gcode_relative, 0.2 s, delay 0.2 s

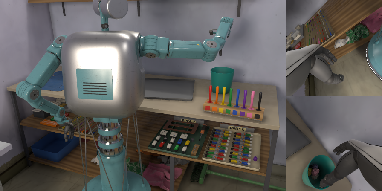R 503 -609 1041, 0 0 -100, 100 4 0, 94, tips 15 -8 124, 24 101 125, 6 101 125. L 111 323 564, -26 0 -97, -97 0 26, 46, tips 15 -16 124, 21 -77 125, 4 -77 125. Base. Camera -1258 -467 1456, 91 19 -38, 19 -98 -4

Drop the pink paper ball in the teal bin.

T1 G91 G1 X-0.2 Y0.2 Z1.2 A0.0 B0.0 C0.0 S93.4
